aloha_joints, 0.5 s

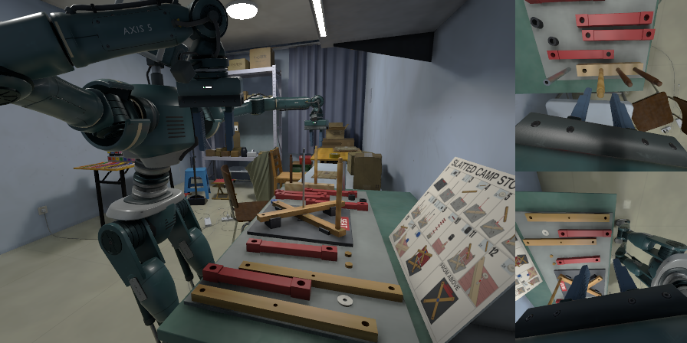R joints 115 68 -93 111 116 -100 -56, 377 -281 336, -6 18 -98, -97 -24 1, 43. L joints 114 60 -120 50 -75 90 -118, 497 577 257, 1 0 -100, -97 26 0, 35. Torso joints 425. Base. Camera 604 -720 375, -31 93 -19, 95 31 -3
[1.988, 1.052, -2.102, 0.875, -1.311, 1.571, -2.066, 0.32, 2.002, 1.190, -1.618, 1.940, 2.030, -1.747, -0.983, 0.39, 0.425, 0.000, 0.000, 0.000]

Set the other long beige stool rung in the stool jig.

[1.885, 1.074, -2.096, 0.906, -1.301, 1.467, -2.055, 0.32, 2.002, 1.190, -1.618, 1.940, 2.030, -1.747, -0.983, 0.39, 0.425, 0.000, 0.000, 0.000]
